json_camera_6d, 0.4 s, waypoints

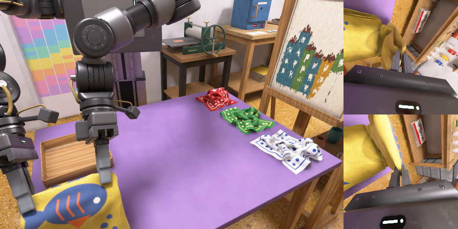R -250 156 376, 38 92 -7, 25 -18 -95, 7. L -133 123 425, 16 97 -18, 46 -24 -86, 7. Base. Camera 1335, 0 -85 -52
{"right": {"position": [-0.250, 0.156, 0.376], "rotation": [0.889, -0.347, 0.300, 0.250, -0.181, -0.951], "gripper": 0.007}, "left": {"position": [-0.133, 0.123, 0.425], "rotation": [0.873, -0.048, 0.484, 0.461, -0.236, -0.855], "gripper": 0.007}, "base": [0.000, 0.000, 0.000]}

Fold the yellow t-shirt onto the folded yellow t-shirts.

{"right": {"position": [-0.263, 0.165, 0.411], "rotation": [0.887, -0.352, 0.298, 0.255, -0.163, -0.953], "gripper": 0.006}, "left": {"position": [-0.146, 0.133, 0.460], "rotation": [0.872, -0.048, 0.487, 0.467, -0.220, -0.857], "gripper": 0.006}, "base": [0.000, 0.000, 0.000]}
